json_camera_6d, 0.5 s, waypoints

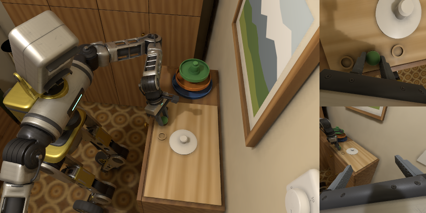R -162 294 521, 82 -27 51, 58 32 -75, 110. L 15 56 1006, 25 68 69, -51 70 -50, 35. Base. Camera 881, 1 -58 -81
{"right": {"position": [-0.162, 0.294, 0.521], "rotation": [-0.033, -0.908, -0.418, 0.576, 0.324, -0.751], "gripper": 0.110}, "left": {"position": [0.015, 0.056, 1.006], "rotation": [0.825, 0.227, -0.518, -0.508, 0.698, -0.504], "gripper": 0.035}, "base": [0.000, 0.000, 0.000]}

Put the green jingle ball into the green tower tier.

{"right": {"position": [-0.163, 0.293, 0.521], "rotation": [-0.033, -0.908, -0.417, 0.576, 0.323, -0.751], "gripper": 0.110}, "left": {"position": [0.018, 0.038, 0.991], "rotation": [0.829, 0.221, -0.514, -0.501, 0.702, -0.507], "gripper": 0.024}, "base": [0.000, 0.000, 0.000]}
